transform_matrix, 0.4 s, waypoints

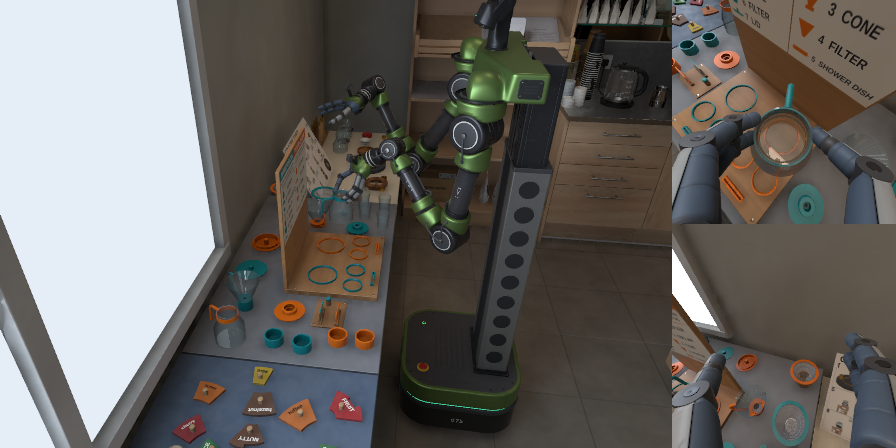R 597 -220 397, 85 40 -34, 42 -91 0, 126, tips 0 -75 146, 12 74 147, -12 74 147. L 493 89 229, 54 44 -72, 64 -77 0, 54, tips 0 36 145, 12 -33 146, -12 -36 147. Base. Camera 248 1663 1075, 14 -84 -52, -99 -16 -1
right matrix: 0.310 0.421 0.853 0.597 0.143 -0.907 0.396 -0.220 0.940 -0.001 -0.341 0.397; gripper: 0.126; thumb: 0.000 -0.075 0.146; index: 0.012 0.074 0.147; middle: -0.012 0.074 0.147
left matrix: 0.550 0.635 0.541 0.493 0.457 -0.772 0.442 0.089 0.699 0.004 -0.715 0.229; gripper: 0.054; thumb: 0.000 0.036 0.145; index: 0.012 -0.033 0.146; middle: -0.012 -0.036 0.147
base: 0.000 0.000 0.000

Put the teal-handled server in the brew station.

right matrix: 0.309 0.421 0.853 0.597 0.143 -0.907 0.396 -0.220 0.940 -0.001 -0.340 0.397
left matrix: 0.368 0.859 0.357 0.515 0.613 -0.513 0.601 0.236 0.699 -0.003 -0.715 0.174; gripper: 0.040; thumb: 0.000 0.013 0.139; index: 0.012 -0.012 0.141; middle: -0.012 -0.015 0.142
